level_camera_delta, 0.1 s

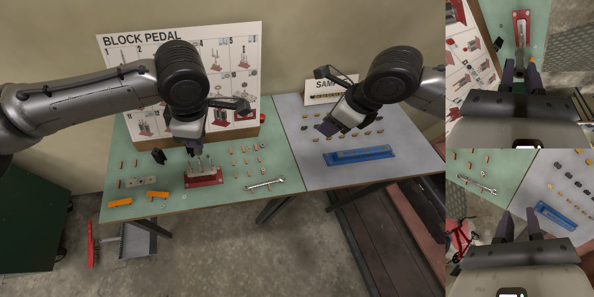R 268 402 297, -14 98 11, 64 0 77, 26. L -61 373 243, 0 100 1, -12 1 -99, 22. Base. Head -8 60. Camera 605, 0 87 50, 100 0 0

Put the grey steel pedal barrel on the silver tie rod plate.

R500500500500500500500 L498512495499500500495
